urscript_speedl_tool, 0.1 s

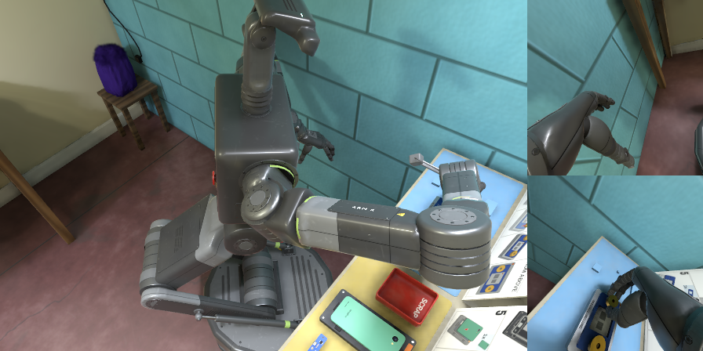R 410 840 613, 0 100 0, 68 1 74, 16, tips 15 29 124, 25 60 126, 6 61 125, -10 42 56, -22 42 51. L 102 1078 1009, 0 100 0, -100 0 -8, 96, tips 15 12 123, 21 -106 124, 4 -106 125, -13 -107 122, -28 -104 102. Base. Camera 1688, -7 75 66, 100 9 0

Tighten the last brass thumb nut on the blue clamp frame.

speedl(in_tool([-0.009, 0.005, 0.000, 0.00, 0.02, 1.42]), a=5) # right
rq_move(252) # right
set_thumb([0.000, 0.000, 0.000]) # right
set_index([0.000, 0.000, 0.000]) # right
set_middle([0.000, 0.000, 0.000]) # right
set_ring([0.000, 0.000, 0.000]) # right
set_little([0.000, 0.000, 0.000]) # right
speedl(in_tool([0.003, -0.002, -0.001, 0.00, 0.00, 0.00]), a=5) # left
rq_move(0) # left
set_thumb([0.000, 0.000, 0.000]) # left
set_index([0.000, 0.000, 0.000]) # left
set_middle([0.000, 0.000, 0.000]) # left
set_ring([0.000, 0.000, 0.000]) # left
set_little([0.000, 0.000, 0.000]) # left
set_base([0.000, 0.000, 0.00])
